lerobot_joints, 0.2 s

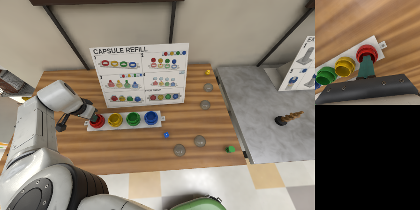R joints -68 73 102 42 -91 -68 56, 797 413 57, 5 -3 -100, 50 87 0, 0. Torso joints 546. Base. Head -15 62. Camera 504 178 608, 45 -12 -88, -26 -97 0
{"j1.pos": -68.5, "j2.pos": 73.5, "j3.pos": 102.3, "j4.pos": 41.7, "j5.pos": -90.6, "j6.pos": -67.8, "j7.pos": 55.7, "grip.pos": 0, "t1.pos": 546.1, "forward.pos": 0.0, "left.pos": 0.0, "turn_left.pos": 0.0, "pan.pos": -15.0, "tilt.pos": 61.9}

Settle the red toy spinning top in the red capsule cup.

{"j1.pos": -66.9, "j2.pos": 73.7, "j3.pos": 102.9, "j4.pos": 40.3, "j5.pos": -90.0, "j6.pos": -68.7, "j7.pos": 55.0, "grip.pos": 0, "t1.pos": 545.9, "forward.pos": 0.0, "left.pos": 0.0, "turn_left.pos": 0.0, "pan.pos": -15.0, "tilt.pos": 61.8}
